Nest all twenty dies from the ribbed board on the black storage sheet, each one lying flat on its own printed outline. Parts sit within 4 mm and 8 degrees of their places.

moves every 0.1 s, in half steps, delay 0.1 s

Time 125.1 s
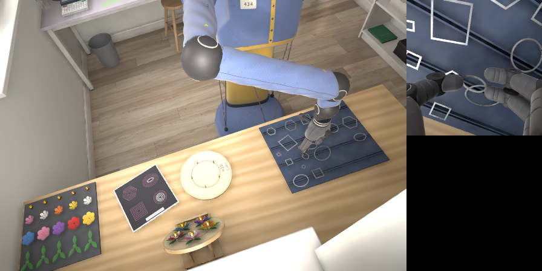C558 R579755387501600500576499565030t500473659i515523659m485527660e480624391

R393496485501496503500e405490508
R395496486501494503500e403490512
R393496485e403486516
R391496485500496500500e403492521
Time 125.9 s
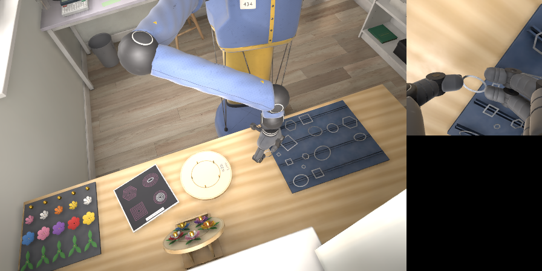C558 R529754380501600500571499570030t500473659i515523659m485527660e432618401

R393496485500494500500
R393496485500496500500e410496541
R391496485499496502500e418492542
R395494484499496502500e422496544
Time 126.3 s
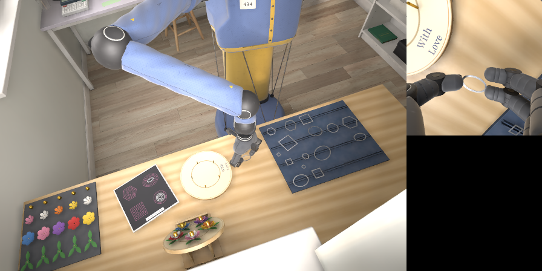C558 R505754377501600501568499573030t500473659i515523659m485527660e412617410

R395498486502496501500e421502546
R393498485500494500500e424500549
R391496485499494502500e425508550
R395496486499496502500e420536552
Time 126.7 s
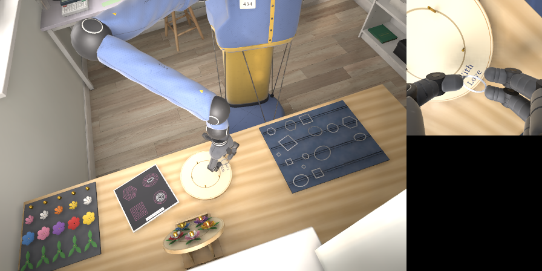C558 R482754373501600501565499576030t500473659i515523659m485527660e396617421

R395498486499496502500e421536555
R393498485499496502500
R394496484499494502500
R395496484
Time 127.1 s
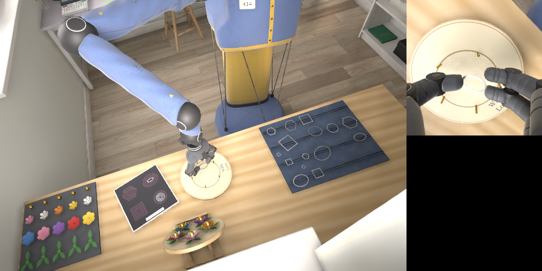C558 R461754370501600500563499578030t500473659i515523659m485527660e383622430

R393498485499496502500e452504549
R395498486500494500500e461500544
R393498485e462512542
R393504485499496502500e456538544
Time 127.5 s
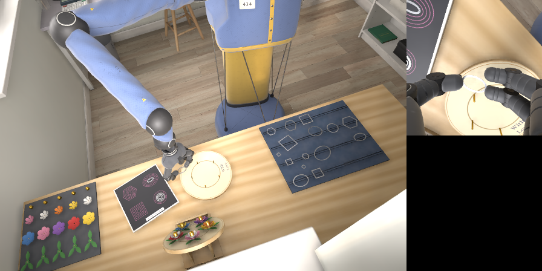C558 R436754367501600501559499580030t500473659i515523659m485527660e371623444

R395512486499494502500e464542537
R403516488e474526530
R413514488499496502500
R430516491499496502500
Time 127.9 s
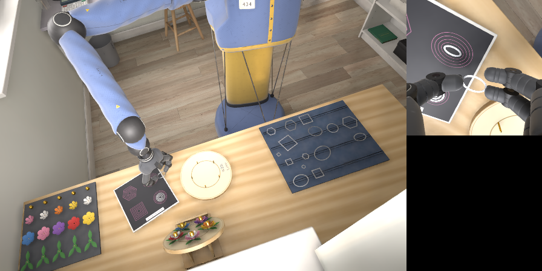C558 R413757363501600501557499582030t500473659i515523659m485527660e364629452

R448520494
R470520498
R487518499
R499510502
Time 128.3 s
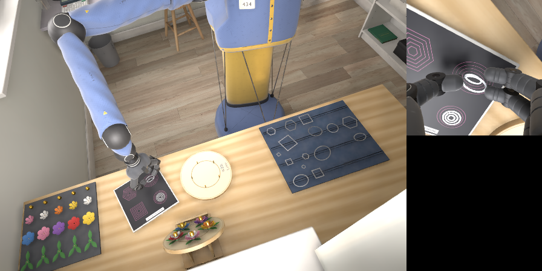C558 R403762362501600501556499583030t500473659i515523659m485527660e363631453

hold
hold
hold
hold
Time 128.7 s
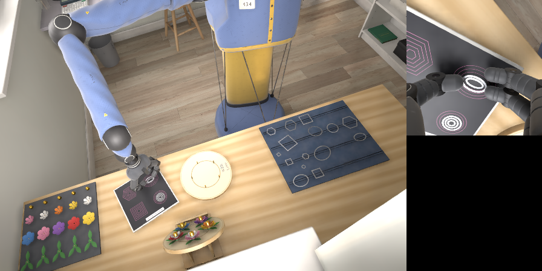C558 R403763362500600501556499583030t500473659i515523659m485527660e363632453

R502496501
R504494500
hold
hold
hold
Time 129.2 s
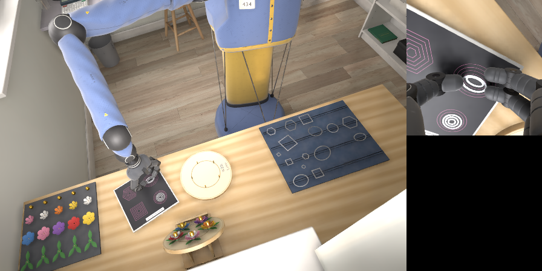C558 R403763362500600501556499583030t500473659i515523659m485527660e363632453

R501502503500498500500
R503506503500496500500
Re498516499
hold
hold
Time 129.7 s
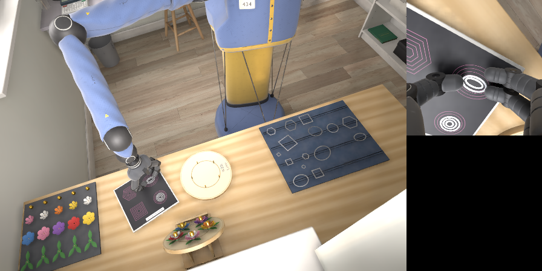C558 R404764362500600501554499584030t500473659i515523659m485527660e363633453

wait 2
Rt500501500m500499500
R501498503t500499500i500501500m500501500
Rt500497500i500503500m500502500
Rt500496500i500504500m500504500
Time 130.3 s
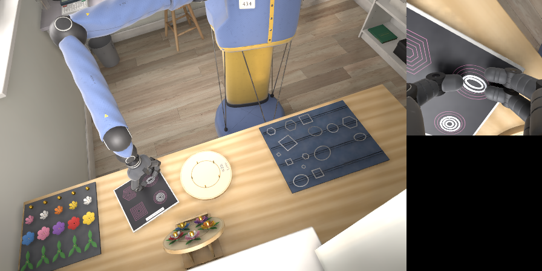C558 R403764362500600501554499584030t500473659i515524659m485527660e363633453

Rt500495500i500504500m500505500
Ri500503500m500503500
Rm500501500
hold
hold
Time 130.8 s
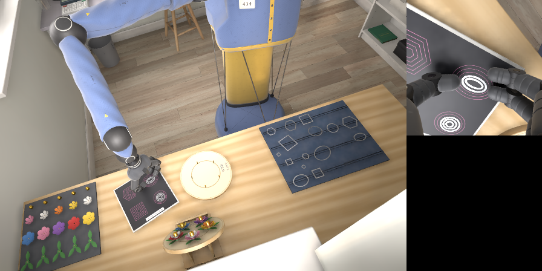C558 R403764362500600501554499584040t500467659i515528660m485531660e363633453

hold
R502496501
R502494501
R502488501i500502500
R501484503
R501486503t500501500
hold
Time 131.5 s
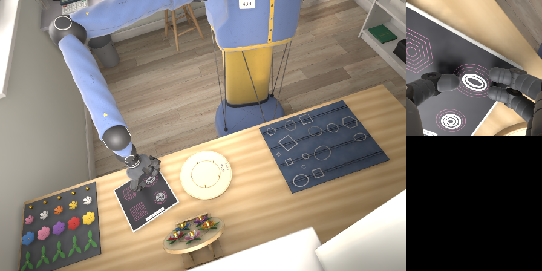C558 R403762362500600501554499584041t500467659i515530660m485531660e362633453

hold
hold
R511486505t500497500i500504501m500503500
R523474508
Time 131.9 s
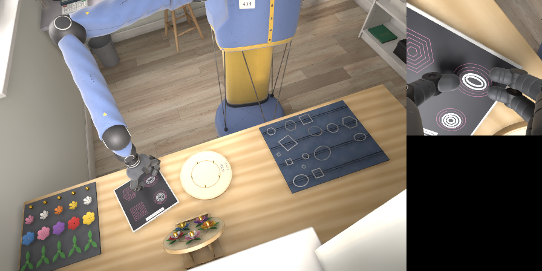C558 R404761362501600501554499584041t500468659i515531660m485532660e362632453

R549468513499502502500i500503500
R573470519499504502500e514488482
R592474523500504500500e519486476
R602478527500506500500
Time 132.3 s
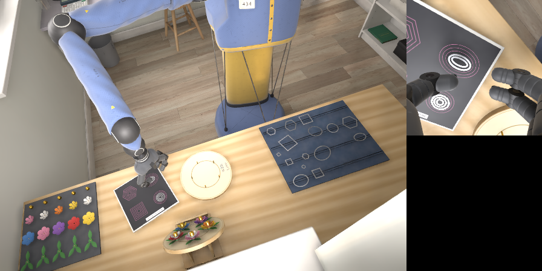C558 R418756365500600500556500583046t500465659i515534660m485534661e364629451

R605484529500508500500
R607486530501508498500
R605492529503508499500e534494458
R606496527503506499500e541496451
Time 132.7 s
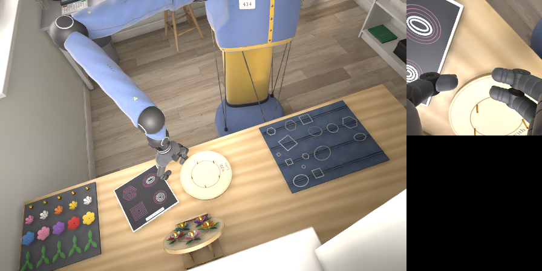C558 R440754371500600500561500579046t500465659i515534660m485534661e370628443

R608496528500506500500e541498452
R607498530500508500500e540500454
R609498531501508498500e545502452
R607496530501506498500e550504450
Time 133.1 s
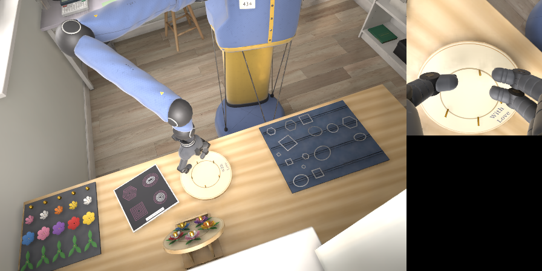C558 R460754376499600500565500576046t500465659i515534660m485534661e377627435

R608496528501506498500e556502448
R606498527500508500500e561504446
R610498529500508500500e565504446
R607498530501506498500e568506449
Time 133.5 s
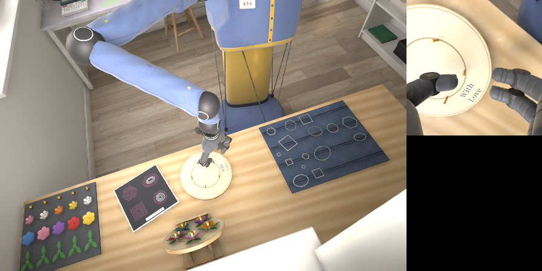C558 R483754381500600500569500573046t500465659i515534660m485534661e390627423

R605498529501506498500e572506451
R607496530500508500500e575508450
R608498528500508500500e581508450
R608500528501508498500e581508455
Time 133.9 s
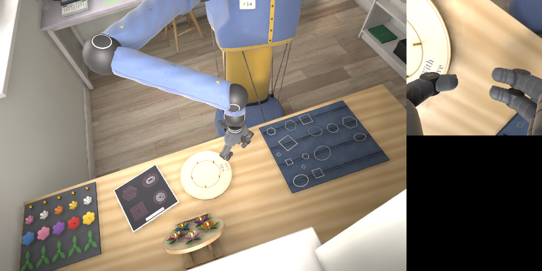C558 R505754387500600500573500569046t500465659i515534660m485534661e406627411

R608500528501506498500
R607498530498506499500
R605498529498508499500
R607500530500508500500e594510465
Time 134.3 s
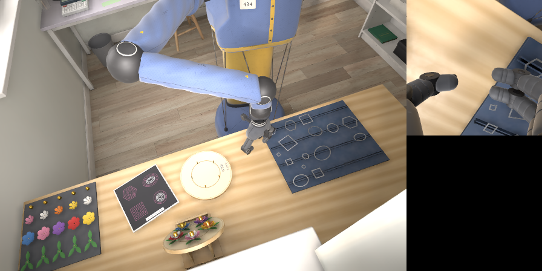C558 R531754393500600500577500564046t500465659i515534660m485534661e431629399

R607502530500506500500e603502469
R608498528500506500500e607472475
R608498528501508498500e611476481
R608498528499508497500e605492485
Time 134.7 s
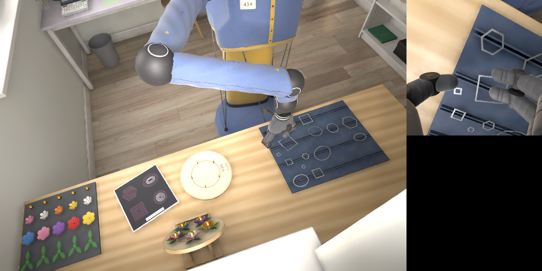C558 R551754398500600501580500561046t500465659i515534660m485534661e449627394

R605502529498508499500
R606500527500506500500
R605500529501506498500
R607500530499508497500e597516499
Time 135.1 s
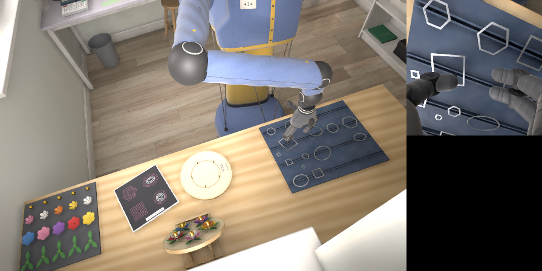C558 R576755404500600501583500556046t500465659i515534660m485534661e477628391

R607500530498508499500e601510503
R606500527498506499500
R602502527500506500500
R592506525500508500500e592500514
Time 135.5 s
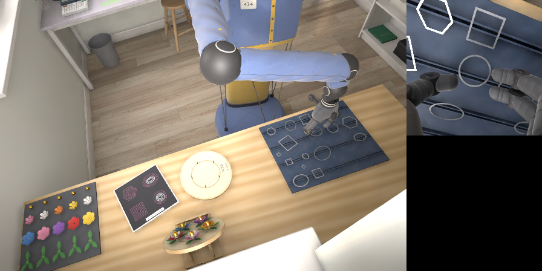C558 R599756410500600501586500551046t500465659i515534660m485534661e500631392

R574510522e581478518
R558510517499504497500e561484516
R535512511
R515514505
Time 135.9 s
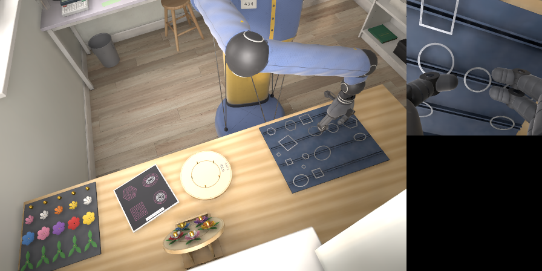C558 R611758413500600501588500548046t500465659i515534660m485534661e514628395

hold
hold
hold
R501498503
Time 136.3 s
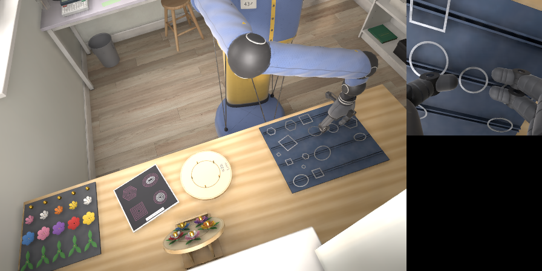C558 R612760413500600501588499548046t500465659i515534660m485534661e514630395

hold
hold
R499500502
hold
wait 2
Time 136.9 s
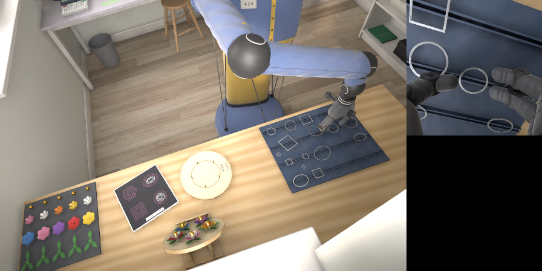C558 R612760413501600501588499548046t500465659i515534660m485534661e514630395

R501506503
R501512503
R501514503
R501508503
R499504502
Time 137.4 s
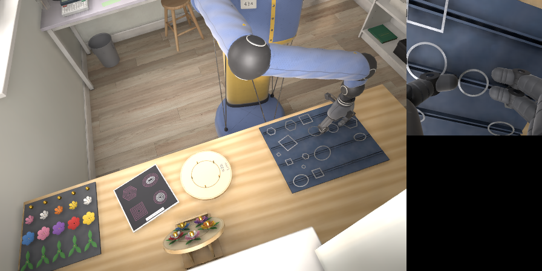C558 R612763413501600501588499548046t500465659i515534660m485534660e514632395

hold
hold
R499502502499500502500t500499500
Rt500502500i500496500m500496500
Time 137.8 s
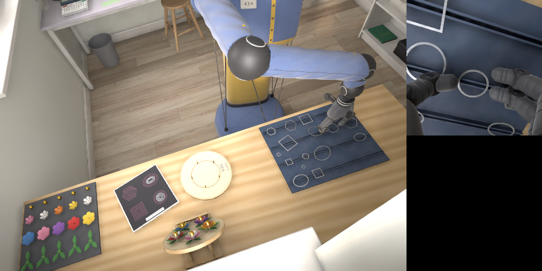C558 R612763413501600501588499548046t500465658i515534660m485534660e514632395

Rt500503500i500495500
hold
Ri500501500m500500501
Rt500503500i500500499m500500501
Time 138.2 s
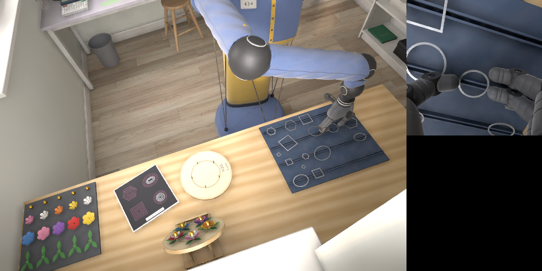C558 R612763413500600500588499548040t500468658i515530660m485531659e515632395

hold
R499500502i500499500
R501492503m500499500
R501486503
R501486503
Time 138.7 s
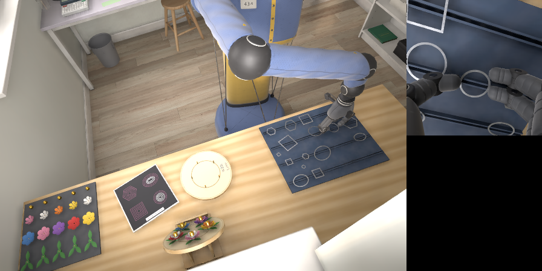C558 R612761413500600500588500548039t500469659i515530659m485531660e514631395

R499492502i500499500
hold
hold
R494488499m500498499
R481478494
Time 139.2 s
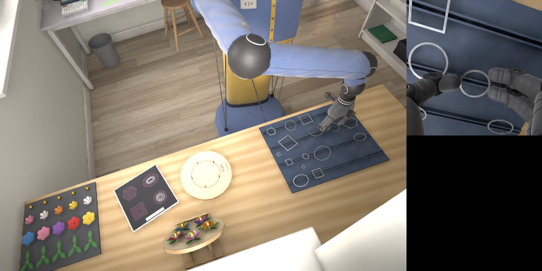C558 R611761413500600500588500548038t500469659i515529659m485531660e514630395

R453474483t500502499
R426478474e423478486
R404486464e406480485
R398492464e396484487
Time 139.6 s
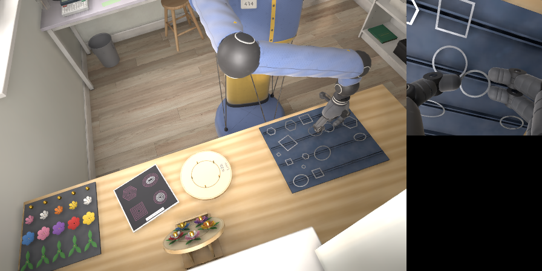C558 R600756409500600500588500548038t500469659i515529659m485532660e499625393

R396494463e395490491
R394494462500498500500e395492495
R398494464e400488499
R396498463
